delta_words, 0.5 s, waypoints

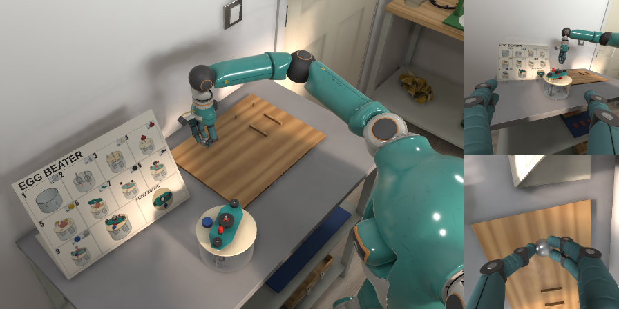R -83 1035 1063, 0 100 0, -63 0 78, 16, tips 0 -16 145, 12 16 146, -12 18 146. L 64 971 425, -49 7 87, 87 0 49, 126, tips 0 75 145, 12 -74 147, -12 -74 147. Base. Camera 1170, 0 72 70, 100 0 0

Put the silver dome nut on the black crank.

R right 27 up 32 near 119 ccw 35 close 14t500514494i500489495m500489496 L right 0 tipleft 1 B500500500
